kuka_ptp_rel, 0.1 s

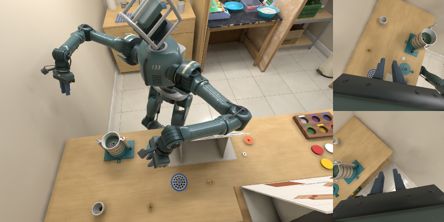R joints 127 72 -112 111 -89 72 28, 494 -331 321, 49 9 -87, 19 -98 1, 26. L joints 108 74 -90 105 -78 76 -5, 485 326 319, 39 -29 -87, -60 -80 0, 20. Torso joints 414. Base. Camera 572 532 983, -41 -39 -83, -63 78 -6

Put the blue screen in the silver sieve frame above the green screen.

R: PTP_REL {A1 -0.04, A2 -0.04, A3 -0.02, A4 -0.07, A5 0.01, A6 -0.04, A7 -0.03}
L: PTP_REL {A1 -0.02, A2 -0.05, A3 -0.02, A4 -0.06, A5 0.00, A6 -0.01, A7 -0.01}
SET_base({forward -1.1, left 2.1, turn_left 1.39})
